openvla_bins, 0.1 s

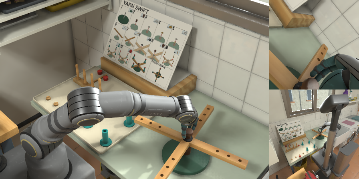R 190 149 1211, 0 81 59, 54 -50 68, 43, tips 13 12 105, 18 67 106, 3 67 105. Base. Camera 991, 0 -79 -61

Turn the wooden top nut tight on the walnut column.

128 128 128 128 99 106 136 128 128 128 128 128 128 128 128 128 128 128 128
